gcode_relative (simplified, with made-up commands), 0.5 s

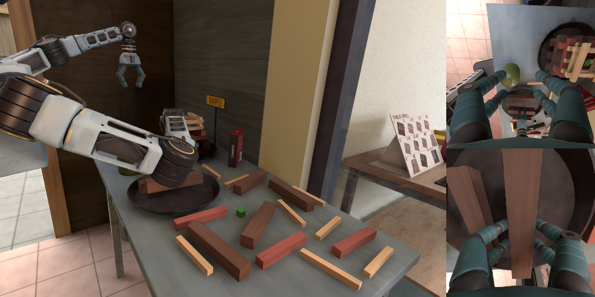R 473 -136 924, -1 -1 -100, -35 -94 1, 33, tips 19 -23 130, 19 26 131, -19 26 131, -19 -23 131. L 572 281 1219, 0 0 -100, 97 -26 0, 45, tips 19 31 131, 19 -30 131, -19 -30 131, -19 30 131. Base. Camera -44 -778 1321, 73 60 -32, 64 -76 5

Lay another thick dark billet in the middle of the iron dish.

T1 G91 G1 X5.0 Y6.5 Z-9.8 A0.2 B0.0 C1.8 S18.1
T2 G91 G1 X0.1 Y0.3 Z-0.1 A0.0 B0.0 C0.0 S44.5
